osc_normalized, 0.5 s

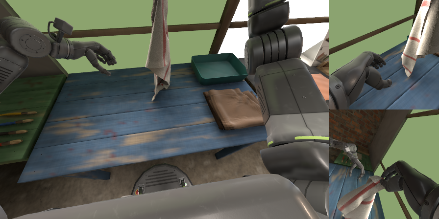R 580 -82 1279, 3 48 -87, 37 80 46, 0, tips 17 46 122, 20 60 126, 4 54 124, -12 51 121, -28 53 109. L 534 154 1047, -2 -45 -89, -97 23 -10, 51, tips 15 -14 124, 21 -80 125, 4 -80 126, -12 -80 122, -28 -82 109. Base. Head -8 52. Camera 102 -10 1335, 55 -9 -83, -14 -99 1

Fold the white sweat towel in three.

[-0.006, 0.007, 0.176, 0.059, -0.037, 0.162, 1.00, 0.000, 0.000, 0.000, 0.000, 0.000, 0.000, 0.000, 0.000, 0.000, 0.000, 0.000, 0.000, 0.000, 0.000, 0.000, 0.025, 0.036, 0.075, -0.067, 0.022, 0.107, -0.08, 0.000, 0.000, 0.000, 0.000, -0.007, 0.000, 0.000, 0.000, 0.000, 0.000, -0.007, 0.000, 0.000, 0.000, 0.000, 0.000, 0.000, 0.000, 0.000, 0.000]
